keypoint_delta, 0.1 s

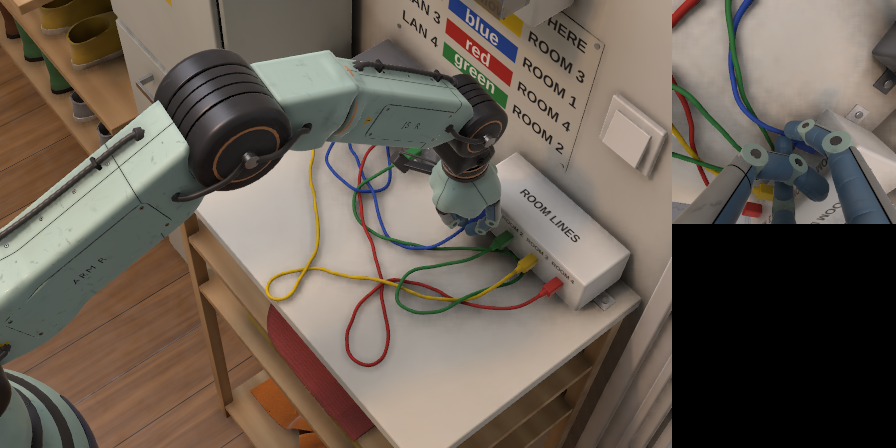R 177 1109 784, 10 99 8, 79 -13 61, 15, tips 0 28 101, 9 4 147, -8 4 147. Base. Camera 1149, 0 82 58, 100 0 0

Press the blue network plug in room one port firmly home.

R500500500511497510487501492t500500499i488497494m513495492 B500500500
